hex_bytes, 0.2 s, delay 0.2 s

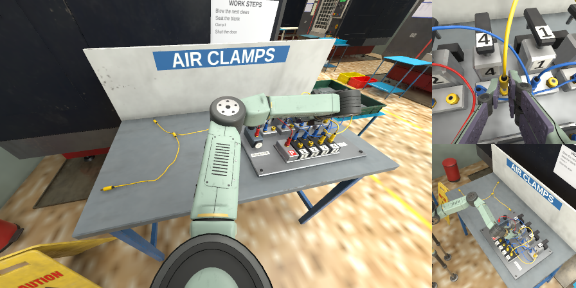R 380 383 571, -3 69 72, 100 0 4, 12. Base. Head -4 44. Camera 492, 0 69 72, 100 0 0

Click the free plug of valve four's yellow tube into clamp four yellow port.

7D0801848800800800FF9800800800800800
